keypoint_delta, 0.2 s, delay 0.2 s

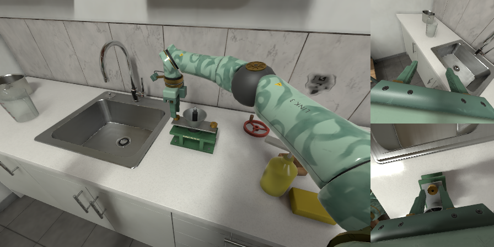R -40 372 551, 1 100 1, 26 -1 96, 33. L -478 229 209, -46 50 73, 84 -1 54, 72. Base. Head -28 38. Camera 1399, 0 62 79, 100 0 0

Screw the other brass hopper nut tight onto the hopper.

R503515499535500502466500498 L500500500 B500500500
